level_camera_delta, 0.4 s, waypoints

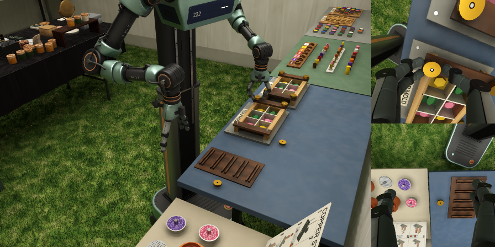R -65 689 970, 0 100 0, 48 0 88, 126, tips 0 -75 146, 12 74 147, -12 74 147. L 331 808 1462, -1 100 0, 97 0 -24, 30, tips 0 24 145, 12 -23 147, -12 -23 147. Base. Camera 881, -2 55 84, 100 4 0

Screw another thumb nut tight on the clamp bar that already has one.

R500500500i500500500m500500500 L499500501500393500501t500500500i500500500m500500500 B500500500
